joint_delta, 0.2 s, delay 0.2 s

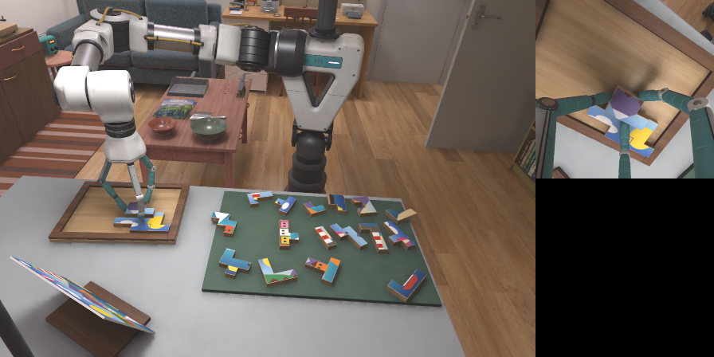R joints 123 70 -120 97 -82 85 102, 511 -385 39, 0 0 -100, -21 98 0, 47, tips 0 -29 199, 27 14 200, -27 16 200. Torso joints 275. Base. Camera 1127 24 615, -81 -13 -58, -18 98 4

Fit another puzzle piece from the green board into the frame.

R502565512553472440499485t500501500i496499499m504499499 B500500500
